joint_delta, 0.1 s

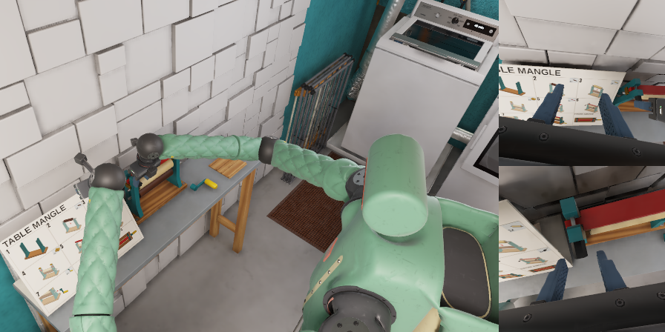R joints 57 40 -51 101 -129 101 62, 860 -256 1023, 28 -9 -96, -31 -95 0, 44. L joints 69 25 -59 101 46 -77 -144, 905 -37 1174, 63 -33 -70, -46 -89 0, 53. Torso joints 753. Base. Camera 269 654 2090, 16 -73 -67, -94 -31 11

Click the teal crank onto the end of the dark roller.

R495526508530500497502500 L500499500499500500500500
